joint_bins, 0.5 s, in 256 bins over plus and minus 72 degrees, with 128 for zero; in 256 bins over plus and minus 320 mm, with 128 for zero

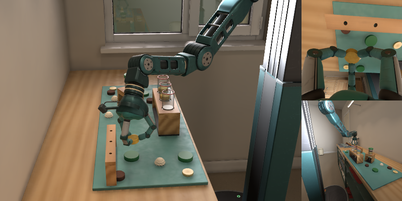R joints -35 44 58 19 -67 151, 544 361 134, 0 0 -100, -47 -88 0, 32, tips 0 -25 135, 21 12 136, -21 12 136. Torso joints 772. Base. Camera 599 1333 703, -10 -91 -40, -99 11 0

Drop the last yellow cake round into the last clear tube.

142 109 178 127 99 138 31 128 128 128 128 128 128 128 128 128 128 128 128 128
